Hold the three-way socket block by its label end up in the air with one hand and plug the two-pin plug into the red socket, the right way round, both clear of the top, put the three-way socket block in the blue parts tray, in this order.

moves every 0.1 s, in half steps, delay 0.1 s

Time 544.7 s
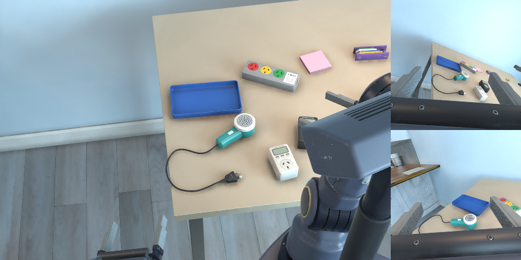C552 R564771478423512563564511576110e582696415 L464773405515507599591460488110e483704316

hold
R501504506 L505502505500502502500
R499510518499498496497 L510508512497506504495
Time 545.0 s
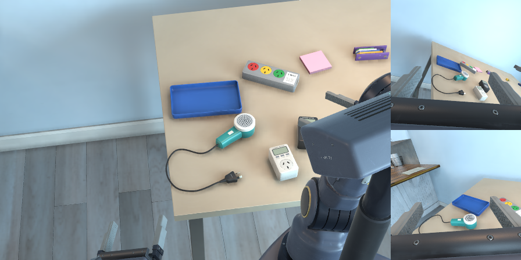C552 R564772478423512563564511576110e582696416 L464773406516507598591461488110e483704316

R496522540497496493500 L521516525495512507500
R494534558495494489500 L529524536494518513492
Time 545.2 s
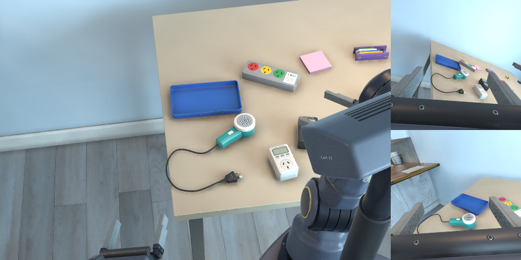C552 R564774482423515562563510577107e583696421 L466775408520509598592463485105e481704318

R494542572496492487500 L541534552491524519500
R495546580496492485495 L550544564489530523493
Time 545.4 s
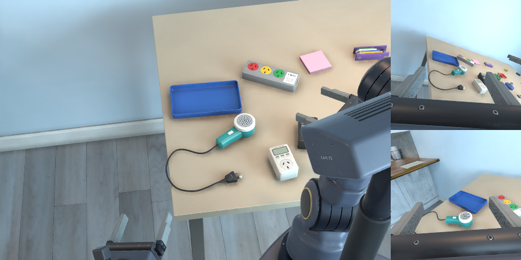C552 R563778490422520559561508579107e583697430 L470778413527513595592468478097e478705322

R494548584494492487500 L557550571486532524500
R494548584494492487500 L558552573486534526493
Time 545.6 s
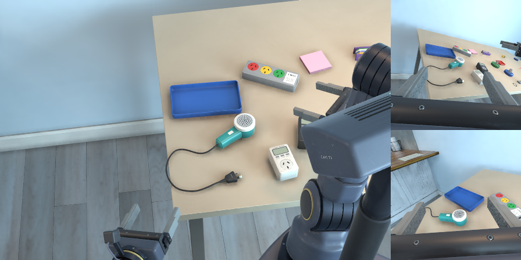C552 R563783499421525556559507580102e582700441 L475784421537520591592475469090e475707328

R494550586494492485500 L560554573486536526500
R494548584496492485495 L558554573486536526493
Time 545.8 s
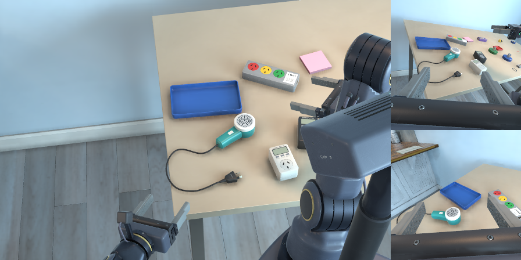C552 R562787506420529553557506582102e581701446 L480788427544527586590480460083e473708332

R494548584496492485500 L558554573486536526500
R496548582496492485500 L559552571488536527493
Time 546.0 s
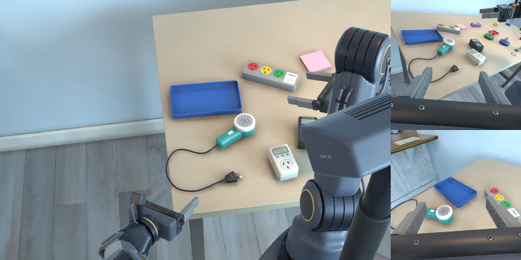C552 R561794517420535549554504584097e577707460 L488796437554538575584488446076e471712346

R496546582494492485500 L557552569488534527500
R496548582494492485495 L557554571486536528493e533524606
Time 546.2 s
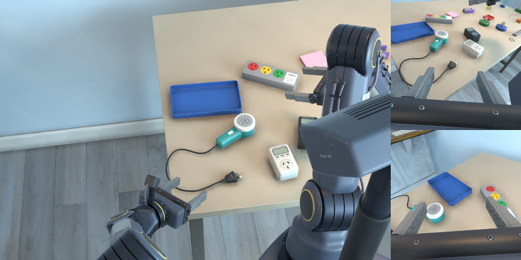C552 R560798524421539547552503585097e575709463 L493800443558544569579492439069e471713351

R494548582496492483500 L555554570486536528500e545528607
R495546580496492485500 L553552568486534526495e550534602
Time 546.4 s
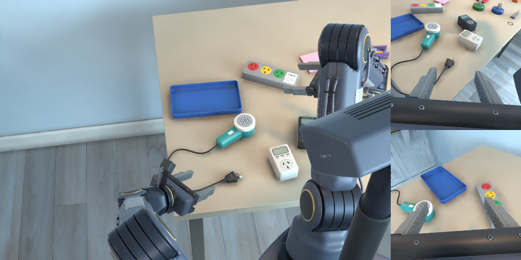C552 R560803533421545543549503587092e573715470 L499806451562554558570496429062e474716362

R495546578496492485500 L550554564488532525500e553540596
R497548576496494485500 L548556561488530525500
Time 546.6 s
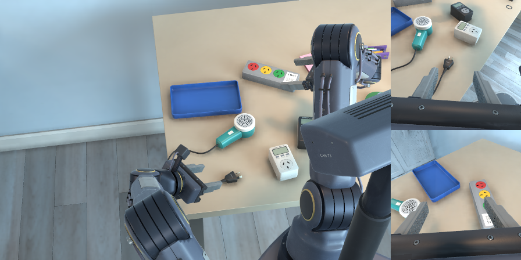C552 R559809544423551539545501589092e569723479 L505813460563564545559499419057e482722378

R498550570496494487500 L542556557489528523500
R499548563495494489500 L535552549491526519500
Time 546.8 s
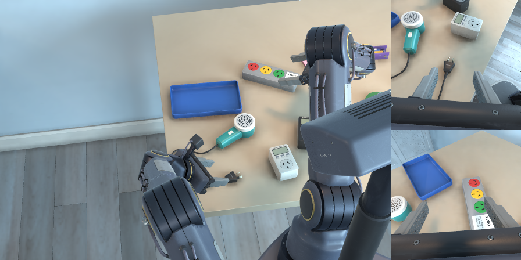C552 R558815552424555535543501590092e568730485 L510819466562571535550500413057e488727387

R498546554497496490500 L529546538494522515500
R497544548497496490500 L526540532494516513500
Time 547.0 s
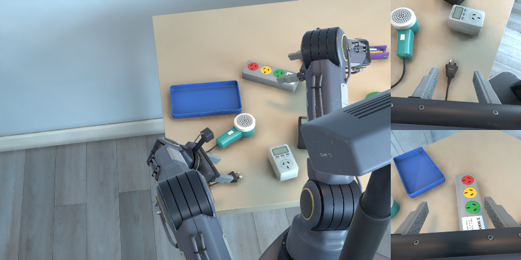C552 R558819557425557533541501591092e568733487 L512823470561574529543500410057e491730391

R501536536 L517528521497510510500
R501524524499498496500 L512518514499508506500
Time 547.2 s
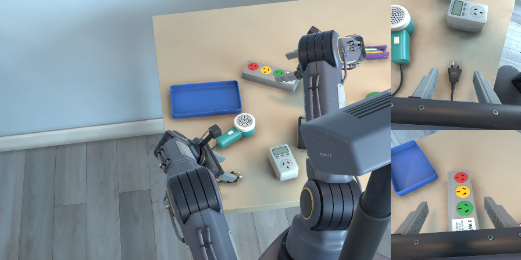C552 R558825562427560531540501592092e567741492 L515828474558578523538500407057e496737397

R500514512 L507510507499504504500
hold
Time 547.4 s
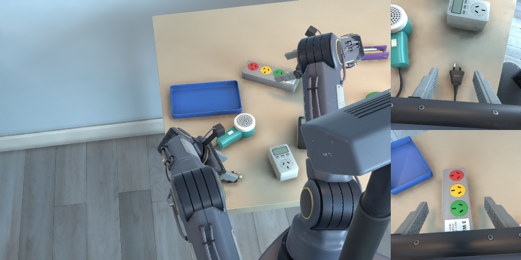C552 R558826564427561530539501592092e567743492 L516829475558579522536500407057e496738398

hold
hold
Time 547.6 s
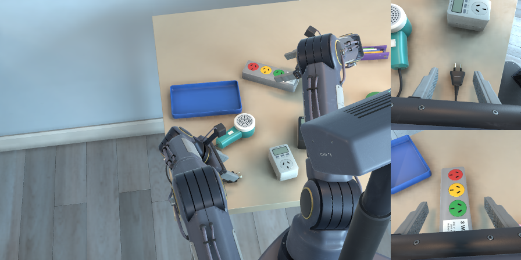C552 R558827564427561530539501592092e567744493 L516830475557579522536500407057e497739399

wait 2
R501496496
R501494496 L501496496
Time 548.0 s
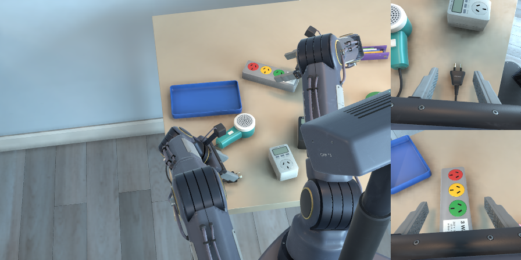C552 R558827564427561531539501592092e567743493 L516830475557579522536500407057e497739399

R503494496
hold
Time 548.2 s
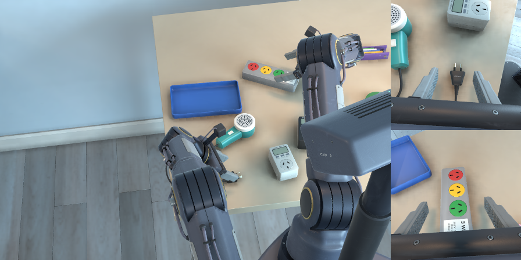C552 R558826564427561531539501592092e567743493 L516830475557579522536500407057e497738399

L501498496
hold
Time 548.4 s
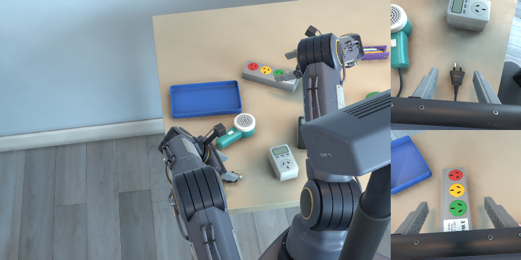C552 R558826564427561531539501592092e567743493 L516829475557579522536500407057e497738398

R501500496502500500497 L501500496
R498506498 L501508496497500508500
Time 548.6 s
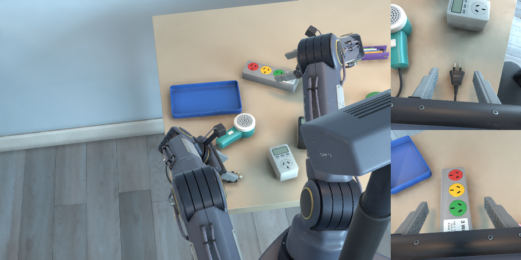C552 R558826564427561531539500592092e567743493 L516829475557579522536500407057e497738398

R498512498501500504500 L503516496494500515495
R496524497503500508500 L505522497493500521500
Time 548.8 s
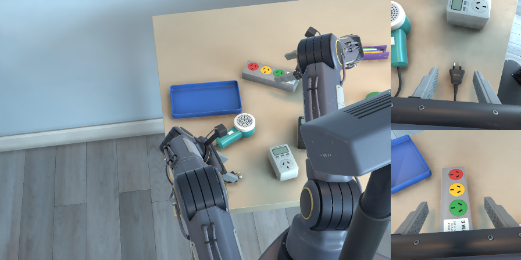C552 R558828564427560531539500592089e568744493 L516831474553582520536500407057e499738399

R496532497507500511491 L503526496490498525491
R492538497506500513500 L501528496488498529500
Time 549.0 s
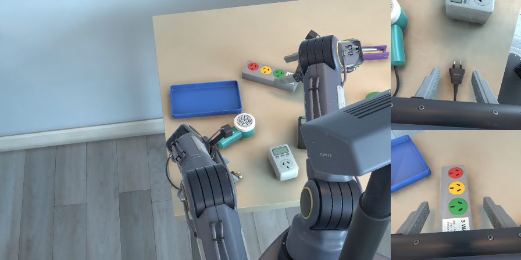C552 R557832564424557532539500592080e569747494 L516834474546587518537500407048e504738400

R494536497506500513500 L503528496490498529500
R496526497505500509500 L503522496493500521500
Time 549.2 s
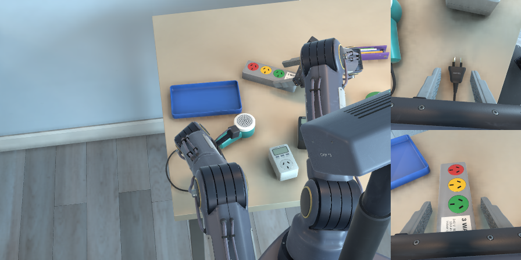C552 R556836564422553533539500592080e571752496 L516837474536592514537500407048e510739402

R498514498503500505500 L501514494494500515500
R498506498502500502500 L499508496497500510500
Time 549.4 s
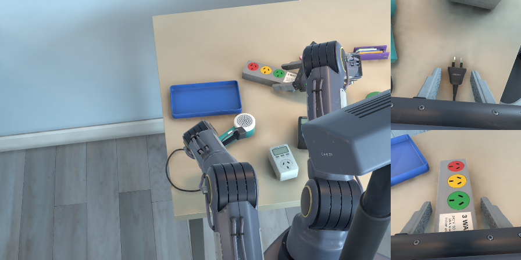C552 R556838564421551534539500592080e571753497 L516839474531594512537500407048e514740403

R500502498500500502500
L503500496500500502500
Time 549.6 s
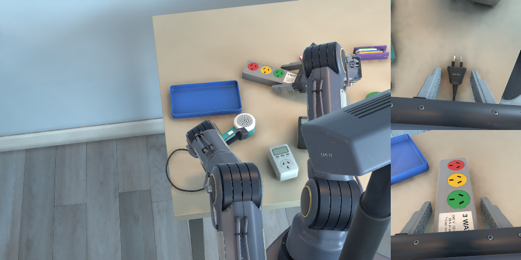C552 R556838564420550534539500592080e572754497 L516840474529595512537500407048e515741403

hold
hold
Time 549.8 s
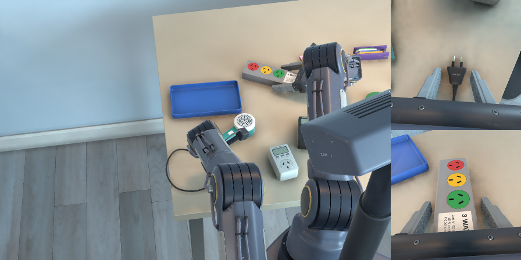C552 R556838564420550534539500592080e572754497 L516840474528595511537500407048e515740403

hold
R501498496500500500460 L500500498500500500460
R501498496500500500460 L500500498500500500460
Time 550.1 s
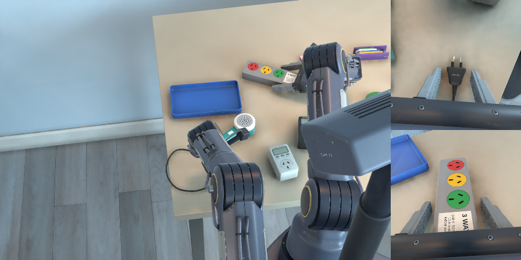C552 R556838564420550534539500592080e572754497 L516840474528595511537500407048e515740403

R500498498500500500460 L500498498500500500460
L500498498500500500460
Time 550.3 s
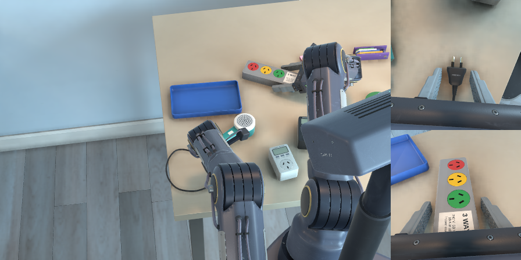C552 R556838564420550534539500592076e572754497 L516840474528595511537500407038e515741403

R500498498500500500460 L500498498500500500469
R501498496500500500460e493508503
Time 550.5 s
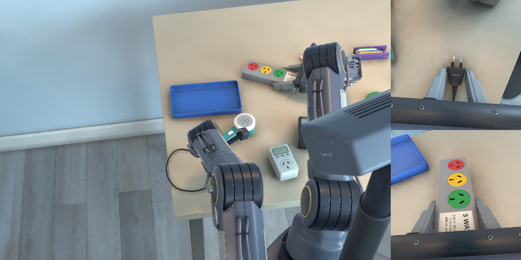C552 R556838564420550534539500592058e572754497 L516840474529595511537500407030e515741403

R501498496500500500490
R501498496500500500490 L501498496
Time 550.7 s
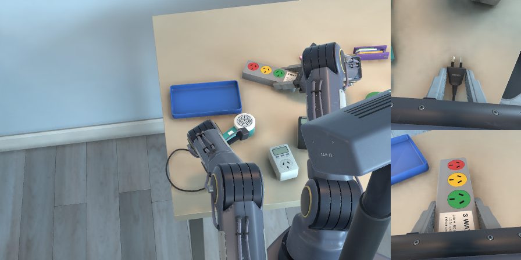C552 R556838564420550534539500592058e571755497 L516840474529595511537500407030e515741403

R500498498500500500490
hold
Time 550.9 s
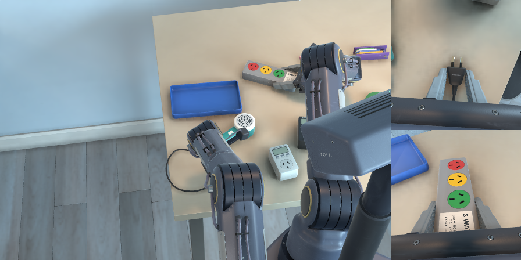C552 R556838564420550534539500592058e571755497 L516840474529595511537500407030e515741403

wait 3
R499486494 L500490498
R499474492 L500478498
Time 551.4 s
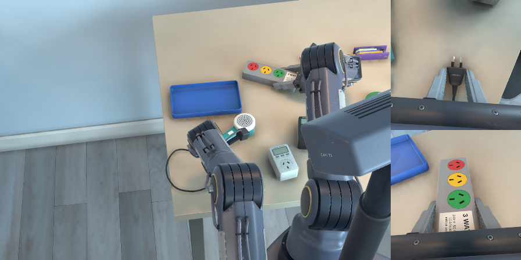C552 R556838564420550534539500592058e571754497 L516840474529595511537500407030e515740403

R496452487 L502464498
R495438481502498500500 L503454496500498500500
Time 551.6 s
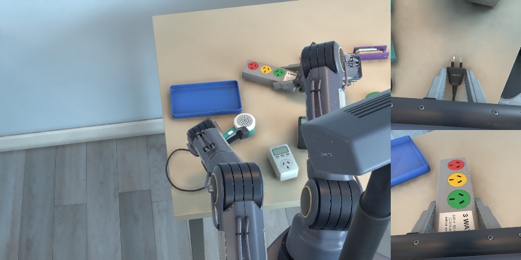C552 R556835563421551534539501592058e570750495 L516837474529595511537500407030e515739402

R493426475506496499500 L503446496498496498500
R492428469511492495500 L503444496499492494500
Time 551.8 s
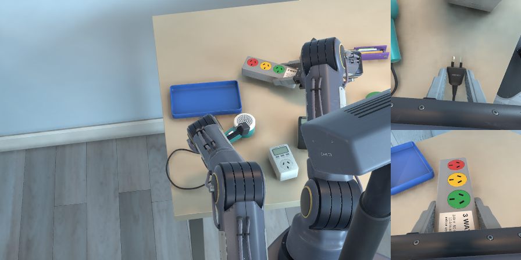C552 R555829561421551534539499592058e569744493 L516832474529595511538499408030e516736400

R488434460517486492500 L506446499495486491500
R484448453524480487500 L506454499493482489500
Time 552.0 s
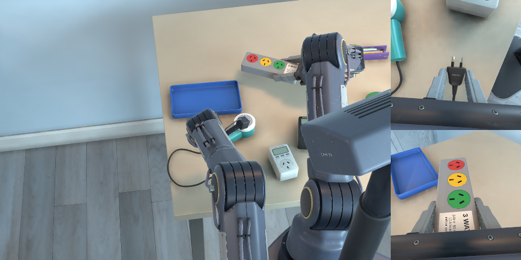C552 R554821558421551533536494593058e569736489 L517826474531594512541498409030e515734399

R483462449531476482500 L508464499492476485500
R484470445535472479500e484454467 L508470499491470480500
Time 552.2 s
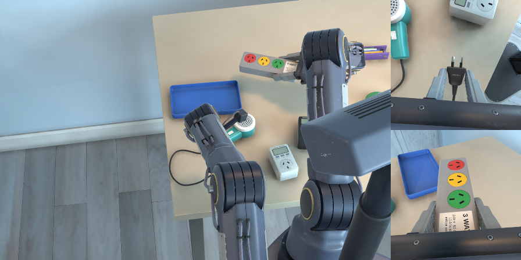C552 R552816553421552532528483595058e567730485 L517822474534593511547493412030e514733398

R482474441539468479500 L510476499489466478500
R482474441539468479500 L510482499487462478500
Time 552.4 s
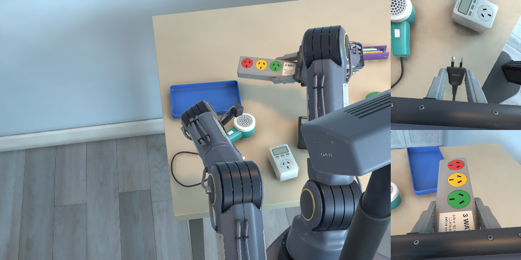C552 R550814547422554531515468594058e566725481 L518819474540591512557486419030e513732398

R484476443539470479500 L510486499487462476500
R484474443540470477500 L510484499487462476500
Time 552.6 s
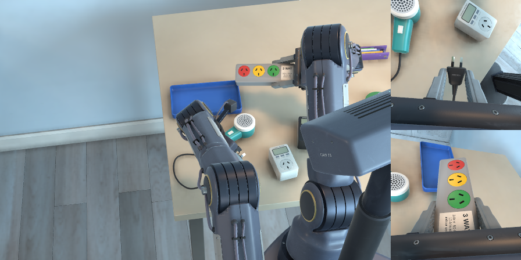C552 R549812543422555530505458590058e566723479 L519818474544589513564479426030e512732398

R482474443540470477500 L508484499487462476500
R482474443537470479500 L510484499487462478500
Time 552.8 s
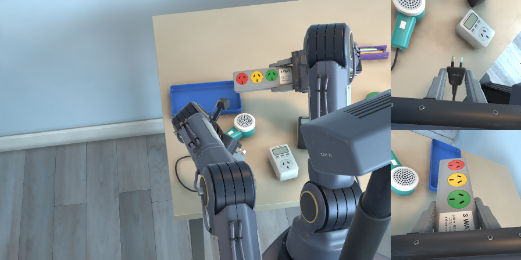C552 R547809536425558530488442581058e567714471 L520816475551585516573467440030e509731397

R484476443537468479500 L510484501487462478500e496496497
R484474443540468477500 L510484501487462476500
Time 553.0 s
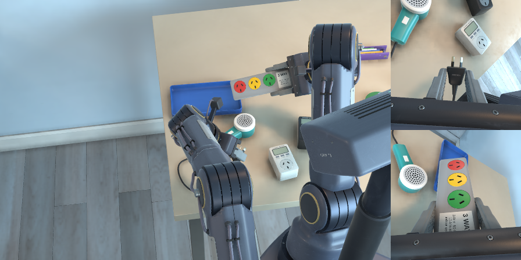C552 R545807530426560530475434570058e568710465 L521814475555581519577459452030e509731396

R482474443540470477500 L508484501487462476500
R482474443539470479500 L508484501487462476500
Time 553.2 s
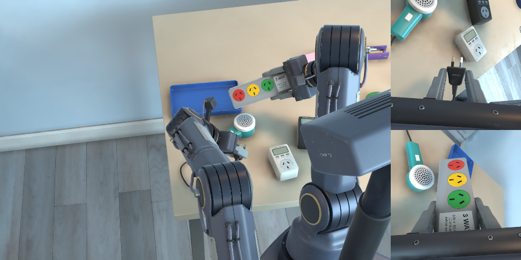C552 R543804524428562531461427556058e571706458 L522813476559577523579450465030e508730396

R482474443540468477500 L507484505487462476500
R484474443540468477500 L507486505489464478500
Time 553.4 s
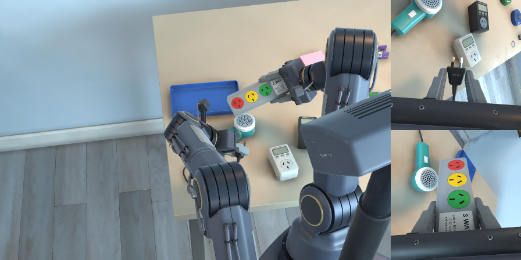C552 R541802519429563532450424541058e575702450 L523812476562573528578441479030e506729395

R482472443539468479500 L505486507489464480500
R484474445537470481500 L503488510489468480500
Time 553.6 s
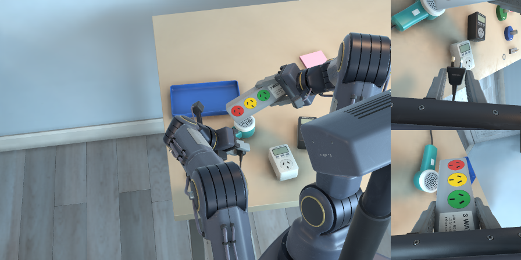C552 R539800513431565533439424523058e581700442 L524810477564569533575434492030e506727394

R485476451533474480500 L502488512490472482500
R488480458529478484500 L500492514494478487500
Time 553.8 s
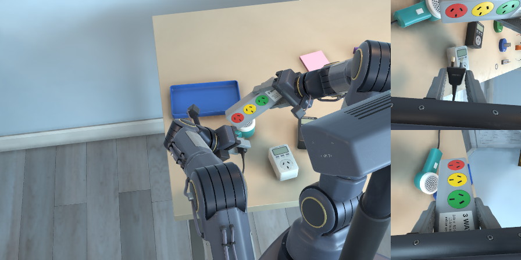C552 R537798509432565534434426510058e584699439 L524809478565567536572430501030e506727393

R490484468522484489500 L500494512495484491500
R495490479513490494500 L499498510497490493500
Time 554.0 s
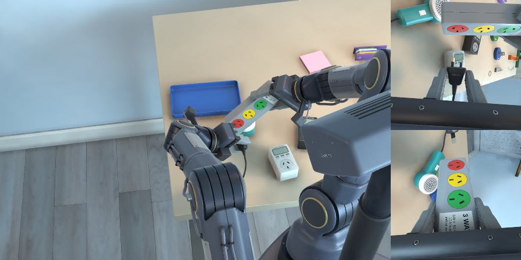C552 R536796504434566536428431494058e590699431 L524808480565565541567426510030e505728393

R497494490507494497500
R499496494 L498498500
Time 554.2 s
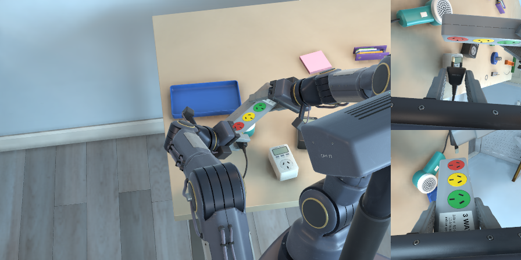C552 R535795502434566536427433489058e591699430 L524808481565564542565425513030e505728394

hold
R501496496 L500498498
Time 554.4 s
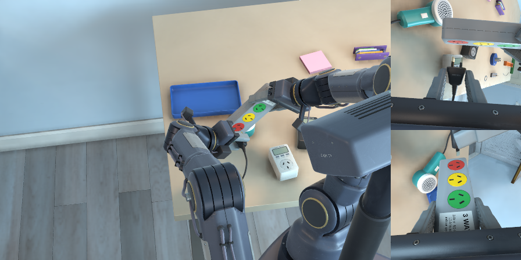C552 R535795502434566536427433488058e591699430 L523808481565564542565425513030e505728394

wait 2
L502498502500498500500
L499498506498498500500
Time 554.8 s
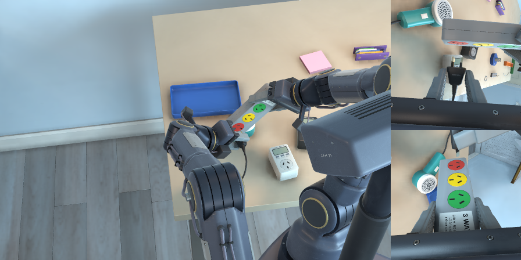C552 R535795502434566536427433488058e591699430 L523808482565564542565425513030e505728394

L498498512
L498500516498498498500
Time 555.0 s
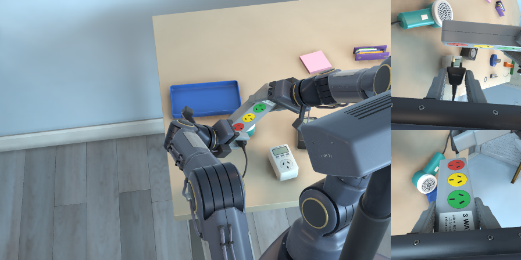C552 R535795502434566536427433488058e591699430 L523808483564564542565425514030e505729395

L498500514498498498500
L499498508
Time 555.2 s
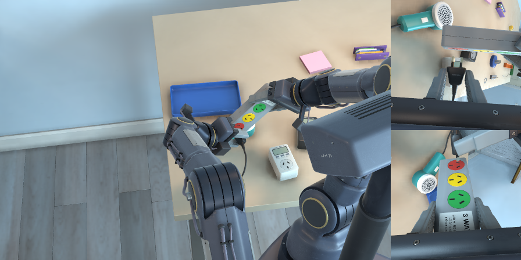C552 R535795502434566536427433488058e591699430 L523809484565564542564425515030e505730396

L499498504498500500500
hold
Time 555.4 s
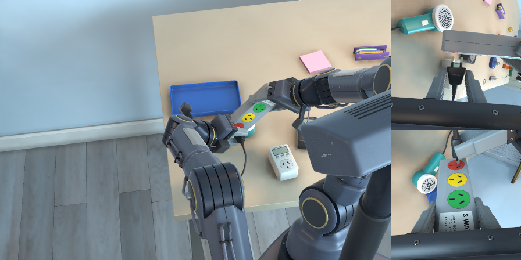C552 R535795502434566536427433488058e591699430 L523809486565564541564425516030e505732397

hold
hold
